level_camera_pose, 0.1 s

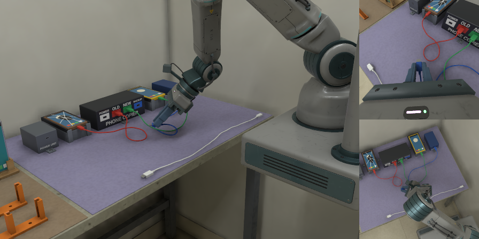R -77 462 1096, -68 73 -5, -6 0 100, 15. Camera 537, -1 38 92, 100 2 0
R481615524432573495494500600015

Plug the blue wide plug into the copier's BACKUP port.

R482615535433574507510500599000
